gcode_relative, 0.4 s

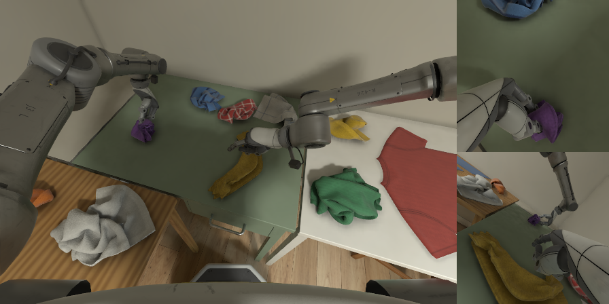R 520 -72 842, 10 22 -97, 42 88 24, 0, tips 27 86 102, 31 119 131, 5 43 70, -11 41 64. L 691 337 820, -73 29 -62, -57 22 79, 8, tips 15 -31 136, 26 -55 136, 7 -56 137, -12 -52 131. Base. Head 0 53. Camera 131 0 1389, 59 0 -80, 0 -100 0

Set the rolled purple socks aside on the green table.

T2 G91 G1 X-2.8 Y1.4 Z2.0 A0.0 B0.0 C0.0 S27.6
T2 M100 (thumb) -8.5 52.8 20.5
T2 M100 (index) 6.8 -45.2 13.4
T2 M100 (middle) 1.6 -37.1 7.8
T2 M100 (ring) -0.2 -26.7 0.6
